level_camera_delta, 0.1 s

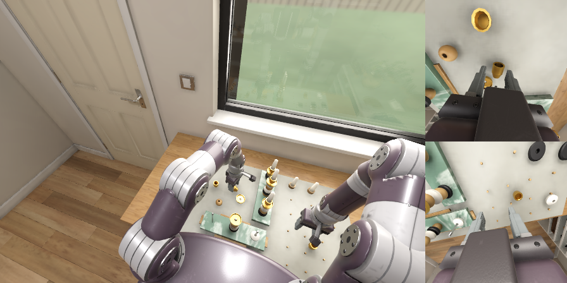R 372 753 211, 0 100 0, 92 0 -39, 54. L 112 849 455, 3 100 -3, 60 1 80, 44. Base. Camera 906, 0 74 67, 100 0 0

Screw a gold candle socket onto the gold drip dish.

R500500500 L502485499491499488500 B500500500
